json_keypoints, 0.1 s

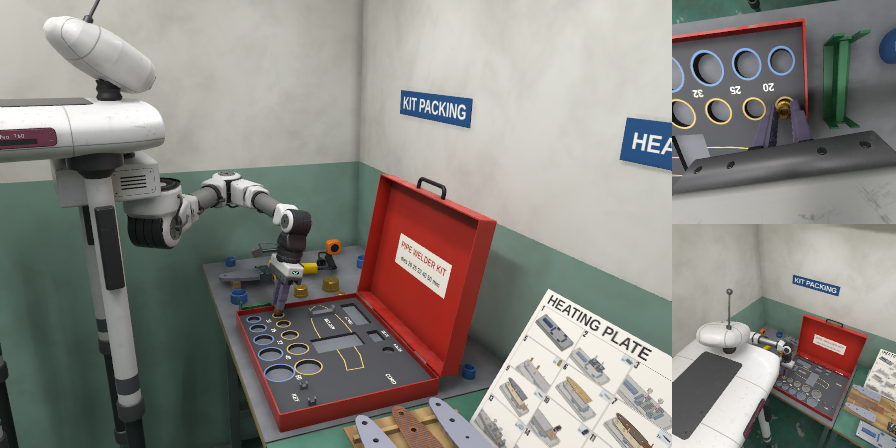R 508 -112 61, -25 1 -97, 4 100 0, 19. Base. Camera -6 -1250 676, 49 82 -30, 86 -51 1
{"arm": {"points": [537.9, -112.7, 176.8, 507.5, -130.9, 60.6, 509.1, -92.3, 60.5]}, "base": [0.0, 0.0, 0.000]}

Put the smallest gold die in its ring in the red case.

{"arm": {"points": [537.5, -112.4, 168.3, 507.4, -121.3, 52.0, 508.3, -101.3, 52.0]}, "base": [-0.2, -0.2, 0.000]}
